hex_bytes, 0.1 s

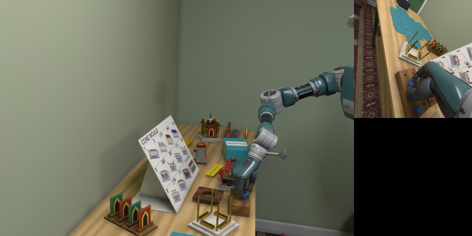R 270 556 1104, 0 100 0, -83 0 -56, 2, tips 15 34 124, 16 59 125, 7 44 65, -10 42 57, -21 42 52. Base. Camera 617, 1 24 97, 100 -3 0

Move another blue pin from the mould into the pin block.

7FD804806800800800F938007E68067FF81A806800800800800800800800800800800800800
